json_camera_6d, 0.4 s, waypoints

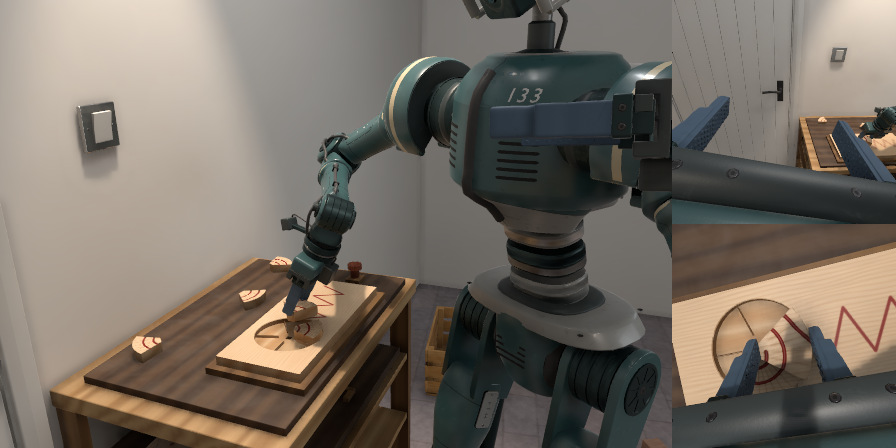R -77 152 1145, -36 82 45, 40 -29 87, 52. L 141 -71 437, -89 -4 46, 46 -8 89, 110. Base. Camera 591, -3 -95 -31
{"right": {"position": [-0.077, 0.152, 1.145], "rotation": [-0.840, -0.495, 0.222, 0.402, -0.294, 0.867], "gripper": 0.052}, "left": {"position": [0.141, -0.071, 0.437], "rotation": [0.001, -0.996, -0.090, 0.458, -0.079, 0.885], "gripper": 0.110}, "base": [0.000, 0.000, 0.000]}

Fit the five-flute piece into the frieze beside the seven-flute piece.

{"right": {"position": [-0.077, 0.155, 1.147], "rotation": [-0.841, -0.494, 0.221, 0.400, -0.293, 0.868], "gripper": 0.037}, "left": {"position": [0.141, -0.071, 0.437], "rotation": [0.001, -0.996, -0.090, 0.458, -0.079, 0.885], "gripper": 0.110}, "base": [0.000, 0.000, 0.000]}
